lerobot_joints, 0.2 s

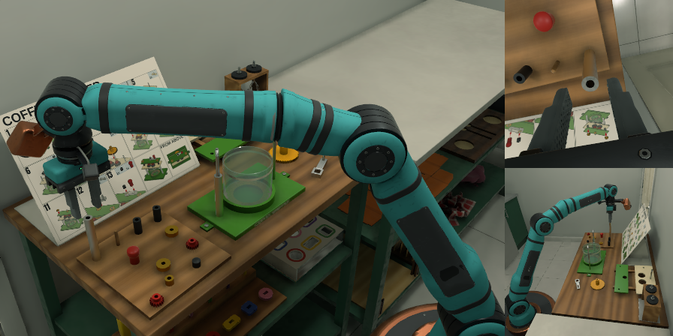R joints -56 27 58 0 94 45, 538 712 150, 0 0 -100, -20 98 0, 36. Base. Camera -349 951 847, 66 -48 -58, -58 -81 0
{"j1.pos": -56.1, "j2.pos": 26.9, "j3.pos": 58.5, "j4.pos": 0.0, "j5.pos": 94.3, "j6.pos": 44.8, "grip.pos": 33, "forward.pos": 0.0, "left.pos": 0.0, "turn_left.pos": 0.0}

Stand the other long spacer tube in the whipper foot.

{"j1.pos": -56.3, "j2.pos": 26.9, "j3.pos": 59.0, "j4.pos": 0.0, "j5.pos": 93.8, "j6.pos": 44.9, "grip.pos": 33, "forward.pos": 0.0, "left.pos": 0.0, "turn_left.pos": 0.0}
